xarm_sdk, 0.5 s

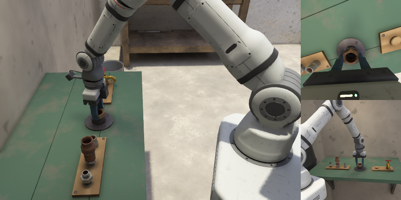R 607 -97 45, 0 0 -100, 11 -99 0, 46. Base. Camera 211 578 647, 22 -78 -58, -96 -28 1
arm.set_servo_cartesian([607.0, -97.4, 45.0, 180.0, 0.0, 6.3])
arm.set_gripper_position(352)
base.move(0.0, 0.0, 0.0)

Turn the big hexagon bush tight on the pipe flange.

arm.set_servo_cartesian([607.1, -97.5, 44.8, 180.0, 0.0, 3.3])
arm.set_gripper_position(476)
